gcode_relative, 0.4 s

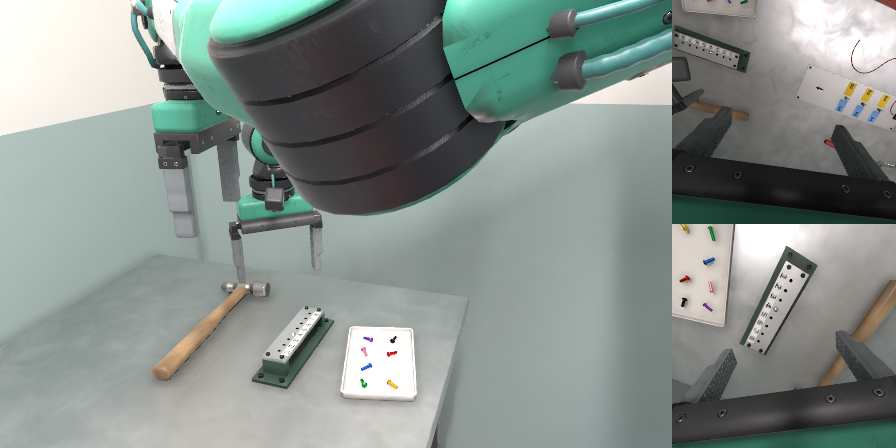R 657 -212 150, 0 0 -100, 87 50 0, 110. L 661 -6 321, 0 0 -100, 0 100 0, 110. Camera 406 511 505, 20 -92 -35, -98 -20 -3

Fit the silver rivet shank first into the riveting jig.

T1 G91 G1 X0.5 Y-1.6 Z7.0
